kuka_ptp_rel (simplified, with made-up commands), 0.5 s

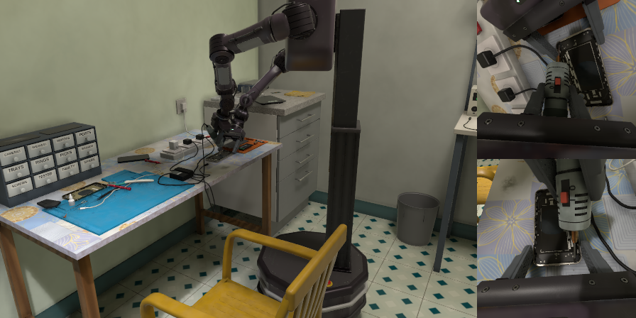R joints 35 43 -81 69 -24 17 -153, 451 -140 17, 19 68 -71, 96 -27 0, 76. L joints 75 -5 -126 69 -36 -21 -150, 491 -97 85, 36 -19 -92, -64 66 -39, 34. Torso joints 824. Base. Camera -81 1595 603, 25 -91 -33, -97 -26 -2

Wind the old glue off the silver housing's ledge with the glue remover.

R: GRIP(68.7)
L: PTP_REL {A1 -0.01, A2 -0.30, A3 0.02, A4 -0.78, A5 -0.25, A6 0.54, A7 -0.21}
L: GRIP(0.0)
